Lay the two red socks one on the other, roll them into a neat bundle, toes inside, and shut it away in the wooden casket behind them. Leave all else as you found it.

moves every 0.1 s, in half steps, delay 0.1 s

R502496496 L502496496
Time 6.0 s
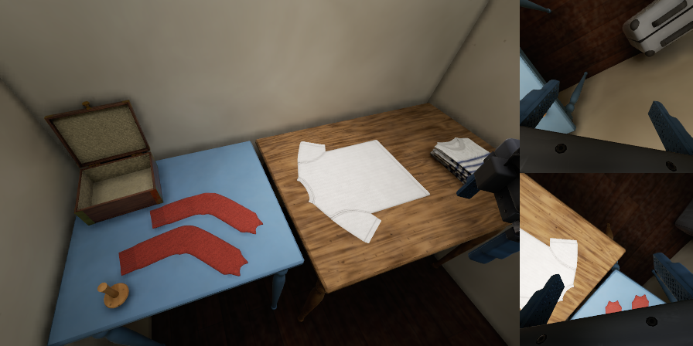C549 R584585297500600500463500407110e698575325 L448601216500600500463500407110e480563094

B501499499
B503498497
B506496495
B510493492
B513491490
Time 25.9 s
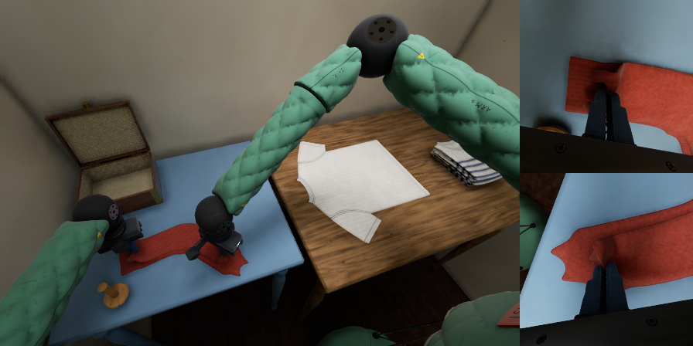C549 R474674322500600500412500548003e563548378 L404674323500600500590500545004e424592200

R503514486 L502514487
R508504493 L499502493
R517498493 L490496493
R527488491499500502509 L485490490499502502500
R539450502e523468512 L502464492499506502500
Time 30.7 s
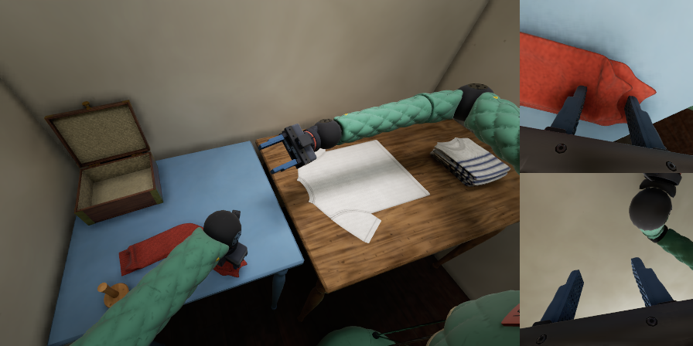C549 R504608356418492444545550426060e671605417 L476680318496600503587505452048e424595206

R483494530446514469500 L496504503500500500460
R481496533437516465500 L486504506500500500460
R482502531435514464500 L479504510500500500490e500498513
R485508530436514462500 L483506507500500500495
R487514531434514461500 L486504506500500500490
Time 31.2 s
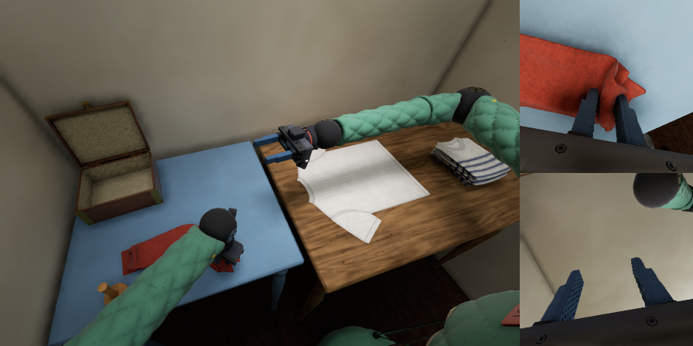C549 R500608363410491456544502410060e671607417 L473680319496600503587505452021e424595207

R489518528435514464500 L492504503500500500492
R491522522437512465500 L497496501500500500495
R495524520438512463500 L488456505499500497500
R497528516438512463500 L476414513497498496500
R502532510436512462500 L471392514497496496500
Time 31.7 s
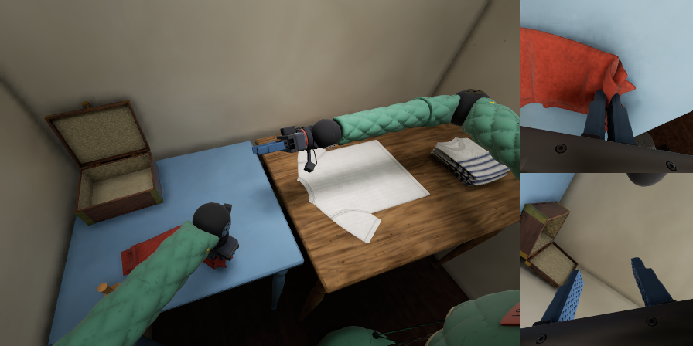C549 R496615371404505471518431430060e672609416 L469674321497600502588504452005e424593206

R504532504438512463500 L475396514497494496500e498460508
R506534501438512463500e490496502 L475402514499486497500e499460511
R509536495437512460500e490498502 L477408515499478497500e501466512
R513536491439510461500e492496503 L480422513499470497500e499474515
R516534486439510461500e492492503 L484428514498462499500
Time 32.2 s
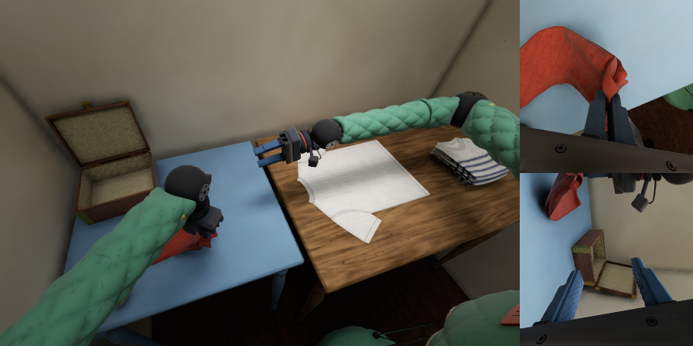C549 R497625372406523473481403482060e672611416 L462648326500600500593500464005e424582205

R518532482440510459500e492494503 L488438512500456500500
R521532475440510459500e490496502 L488440512500450500500
R524530469441510457500 L490442511500446500500
R527524469443510458500 L491444509500446500500
R531520464442508456500 L490446511500444500500
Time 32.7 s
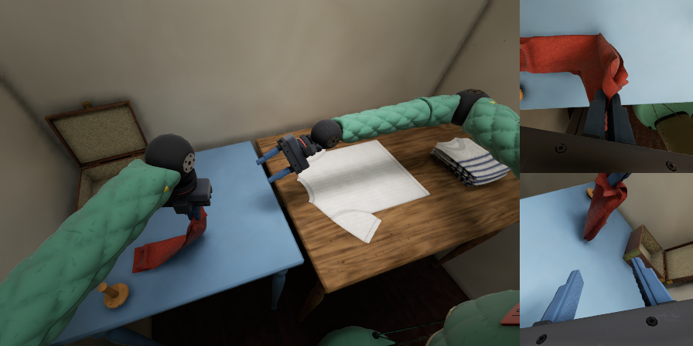C549 R503634367416540464447424538060e672609416 L458632329500600500600500509005e424575207

R533518460442506456500e491506500 L490446511500446500500
R534512459443506456500 L490446511500446500500
R533506460449506459500 L490446511500446500500
R521500475469504473500 L490444511499444502500e504476524
R509498491489500490500 L490444511499446502500e505472522
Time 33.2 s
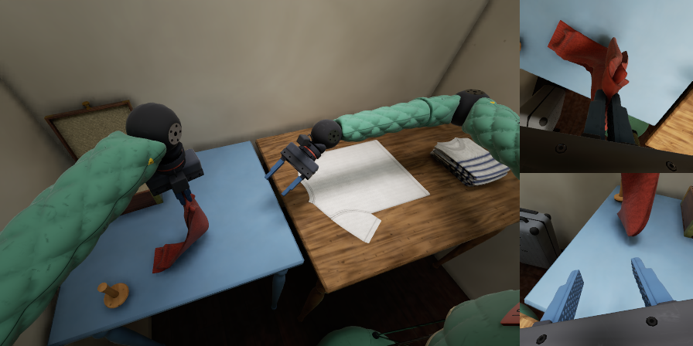C549 R511638357431547446431477569060e672609416 L455618332500600500582500557005e425569209

L490444511500446500500e505474522
L491446509500444500500e505478522
R501496498 L490446511500444500500e505478522
L490446511500446500500e505476525
L490444511500446500500
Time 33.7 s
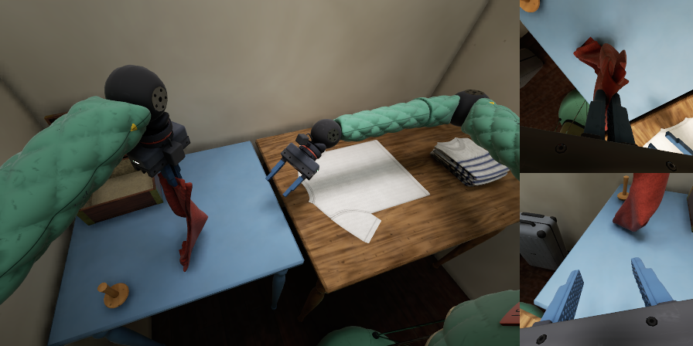C549 R511638356432548444430480569060e672610416 L451604336500600500543500590005e426561212

L491446509500446500500
L490446511500446500500
L490446511499446502500
L490444511499444502500
L491444509500444500500
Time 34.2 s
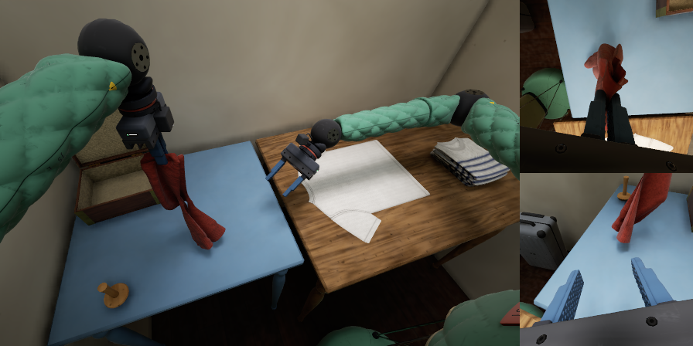C549 R511638356432548444430480569060e672609416 L448589339500600500493500600005e428554215

L491446509500446500500e511468523
L491448509502450501500e511470523
L496466504502468501500
hold
hold
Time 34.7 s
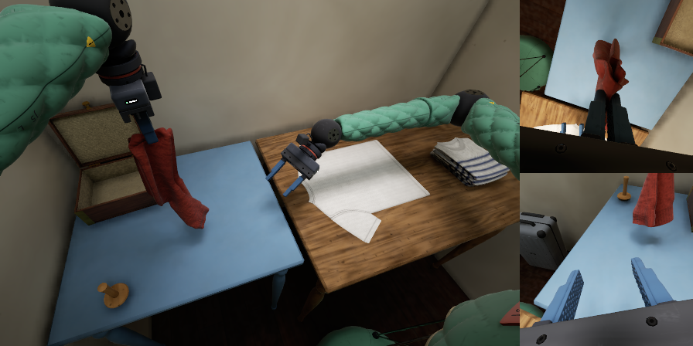C549 R511638356432548444430480569060e672610416 L446578341500600500455500589005e430547217

hold
L503496499
L503496499
R501496498
R492488498499502502500e486502502
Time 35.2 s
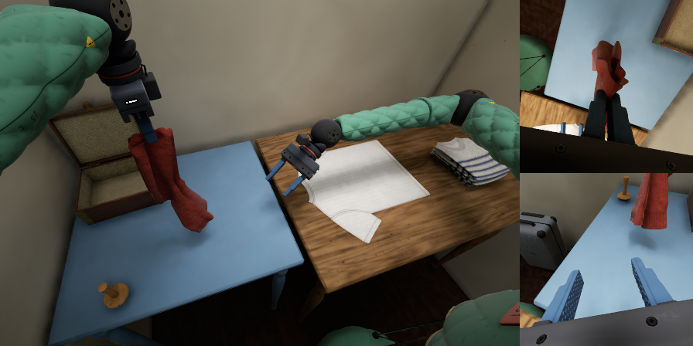C549 R511638356432548444430480569060e672610416 L446578341500600500454500589005e430547217

R471470495493506505500e473496505
R444442492486510511500e454488508
R419414491480514517500e435478510
R402390490475516519500e417468510
R393374487470520521500e407464508
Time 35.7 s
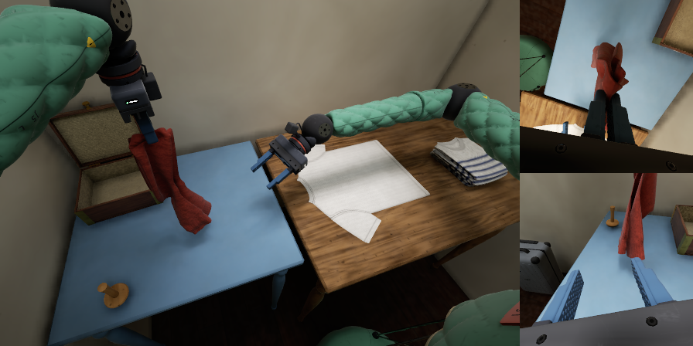C549 R497624355423534446438483576060e663605418 L446578341500600500454500589005e430547217

R393366487467520522500e404460504
R402372490471520519500e411460500
R418382491473518518500e415460496
R437404491477514515500e436476495
R456430494484512510500e449490495 Le500504518
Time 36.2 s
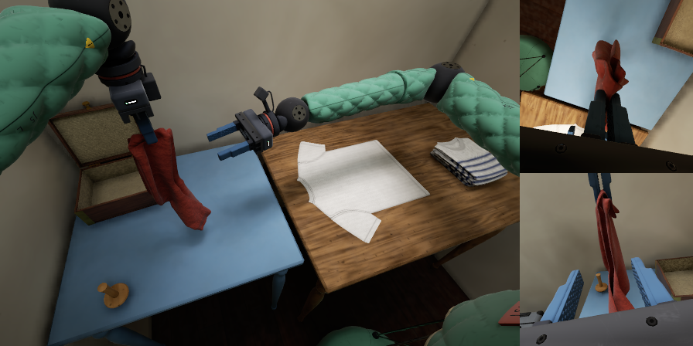C549 R472594353412508453453495588060e641589419 L445578341500600500454500589005e430547217

R481460497490506506500e470506497 Le501506516
R496486498e483522498
Re489524499
hold
hold
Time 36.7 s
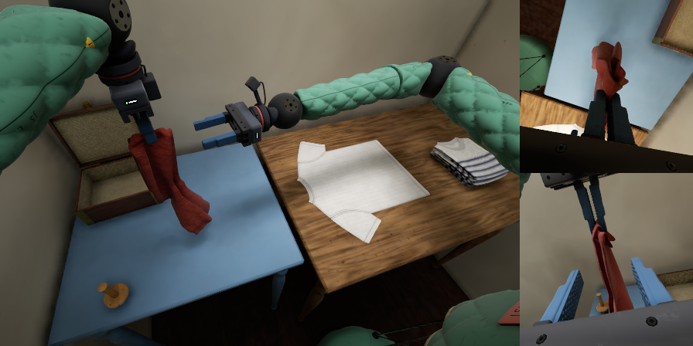C549 R466585352410500457457500590060e635584418 L445578341500600500454500589005e430546217

hold
hold
hold
hold
hold
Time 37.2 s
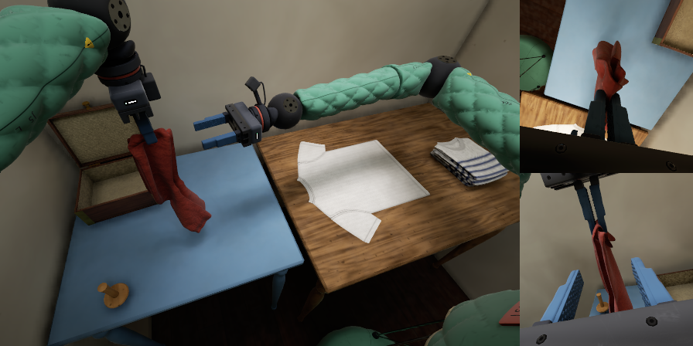C549 R466585352410500457457500590060e634584418 L445578341500600500454500589005e430546217

hold
hold
hold
hold
hold
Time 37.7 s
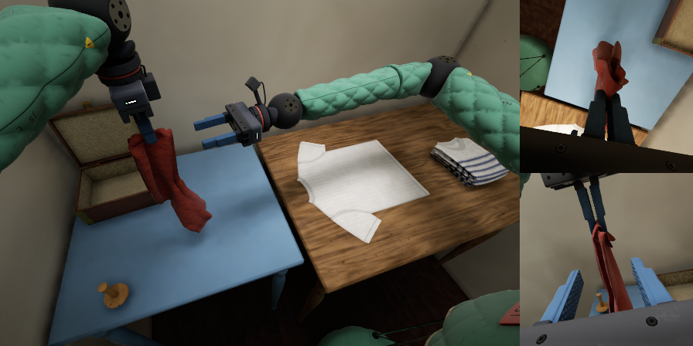C549 R466585352410500457457500590060e634584418 L445578341500600500454500589005e430546217

hold
hold
hold
R483496489
R462496477
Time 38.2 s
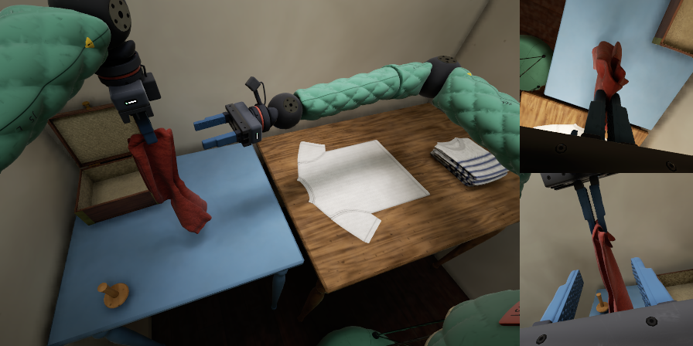C549 R465585352410500457457500590060e634584418 L445578341500600500454500589005e430546217

R452496472500498500500
R452498470
R455498473502498501500
R457494474502498501480
R455494473500498500500
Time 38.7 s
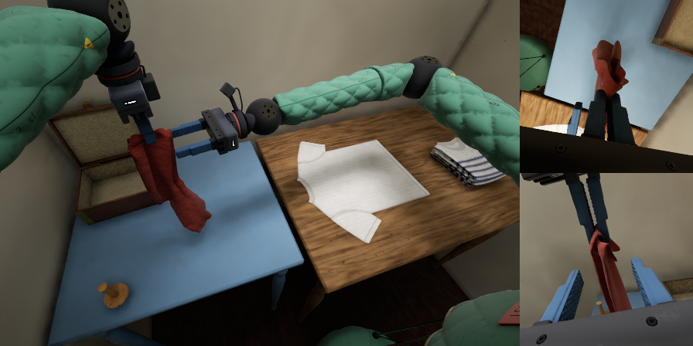C549 R451585345410500455455500590060e620583416 L445579341500600500454500589005e430546217

R460496473500498500460
R475498483500500500460
R492496494500500500460
hold
R504496497499500502460
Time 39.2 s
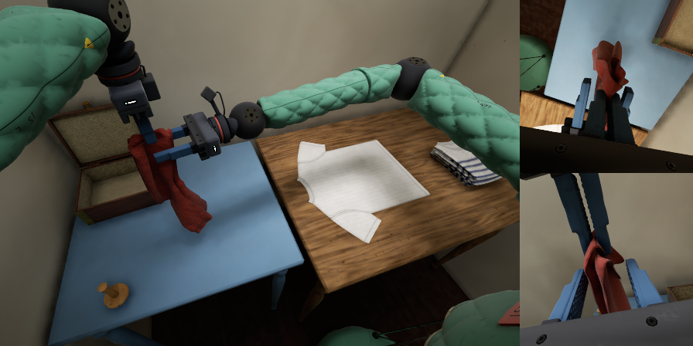C549 R443585341411500455455500589048e610583413 L445578341500600500454500589005e430546217

R502496496499500502474
R499496497
hold
R501496498 L503496499500500500540
L504496500500500500540
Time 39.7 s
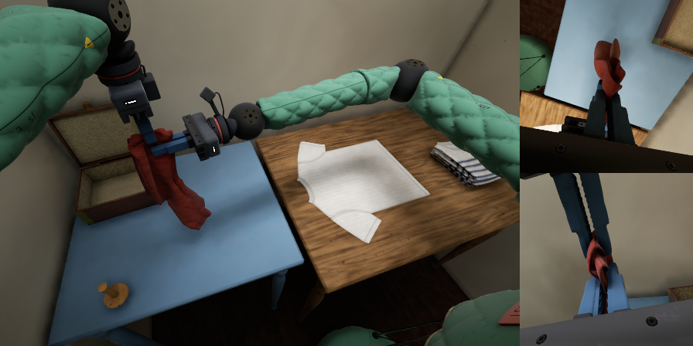C549 R443585340411500454454500589005e610584413 L445578341500600500454500589005e430546217

L504490500500500500540
L499466497500500500540
L488442492500500500540
L462440477500500500538
L436450462500498500528
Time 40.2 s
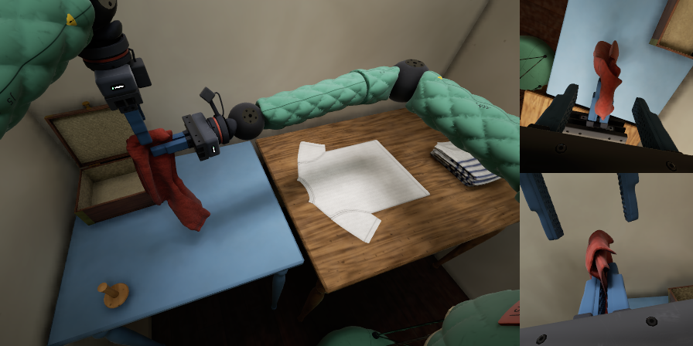C549 R443585341411500454454500589005e609584413 L443570340500600500455500589077e431544217

R502496496 L415458451
L412464452e499500479
L447476472
L487488491
hold
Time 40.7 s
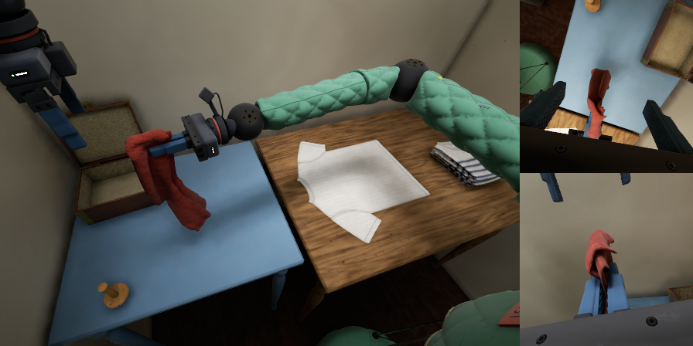C549 R443585340411500454454500589005e609584412 L424562330501600501454500589095e431543209

hold
hold
hold
hold
R504494496
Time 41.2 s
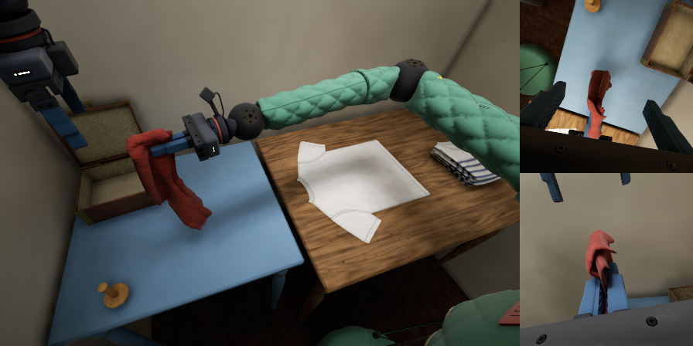C549 R443585340411500454454500589005e609584412 L424562330500600500454500589095e431543208

hold
hold
R504496500
hold
hold
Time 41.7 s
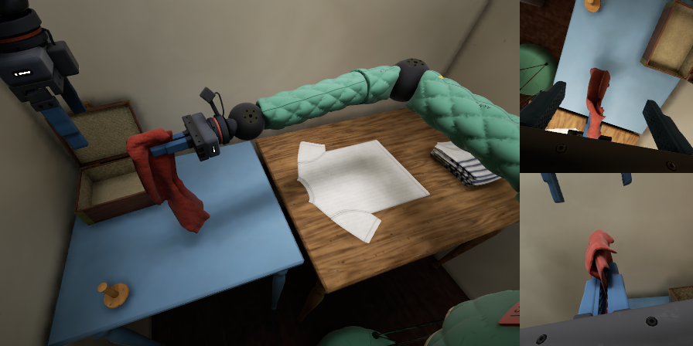C549 R443585340411500454454500589005e609584412 L424562330500600500454500589095e431543209

hold
hold
hold
hold
hold
